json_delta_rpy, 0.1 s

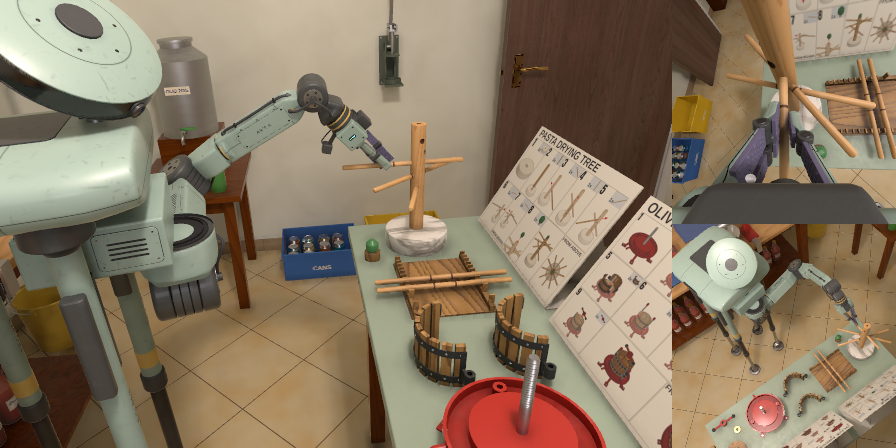R 711 298 234, 67 -1 -74, -20 -96 -17, 10. Base. Camera 302 -783 648, 22 86 -45, 96 -28 -5

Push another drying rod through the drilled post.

{"arm": {"position": {"x": 9.0, "y": -1.9, "z": -0.3}, "grip": 0.00}}
